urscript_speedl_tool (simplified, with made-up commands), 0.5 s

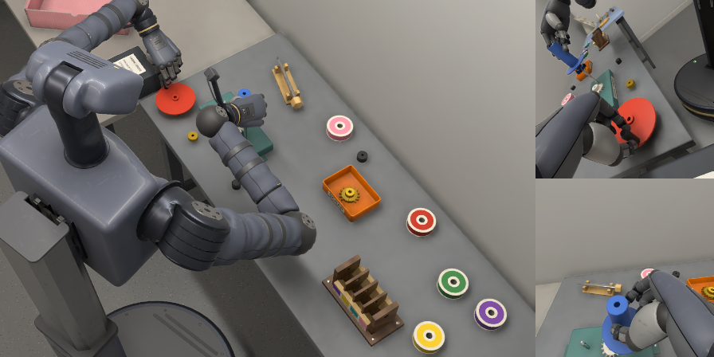R -56 1546 1220, -16 74 65, 97 1 23, 16, tips 15 24 124, 15 66 125, 6 44 63, -10 43 56, -22 42 51. L -280 1670 1392, 8 99 -11, -60 14 79, 5, tips 15 -32 125, 16 -60 126, 7 -44 74, -10 -40 66, -21 -39 60. Base. Camera 1732, 0 84 54, 100 0 0

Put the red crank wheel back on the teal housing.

right: speedl(in_tool([-0.074, 0.001, 0.082, 0.00, 0.00, 0.00]), a=5)
right: rq_move(251)
right: set_thumb([0.000, 0.000, 0.000])
right: set_index([0.000, 0.000, 0.000])
right: set_middle([0.000, 0.000, 0.000])
right: set_ring([0.000, 0.000, 0.000])
right: set_little([0.000, 0.000, 0.000])
left: speedl(in_tool([0.000, 0.001, -0.003, 0.10, 0.00, 0.00]), a=5)
left: rq_move(255)
left: set_thumb([0.005, -0.046, -0.020])
left: set_index([0.009, 0.046, -0.023])
left: set_middle([0.000, 0.001, -0.004])
left: set_ring([0.000, 0.000, -0.005])
left: set_little([-0.001, 0.000, -0.004])
set_base([0.000, 0.000, 0.000])
